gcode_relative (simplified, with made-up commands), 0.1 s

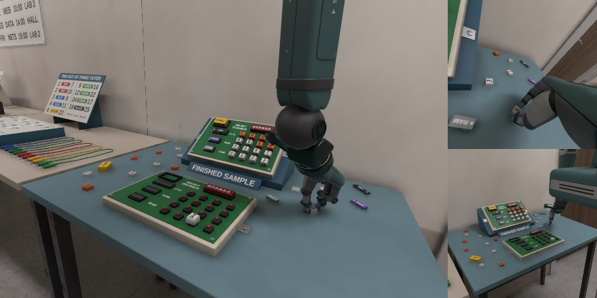R 551 -200 16, 14 15 -98, 77 -64 2, 6, tips 16 31 125, 15 60 126, 7 44 73. Base. Camera 63 -249 272, 82 50 -29, 53 -85 5

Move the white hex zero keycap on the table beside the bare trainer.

G91 G1 X0.5 Y0.2 Z-0.2 A-6.2 B2.9 C9.3 S2.9
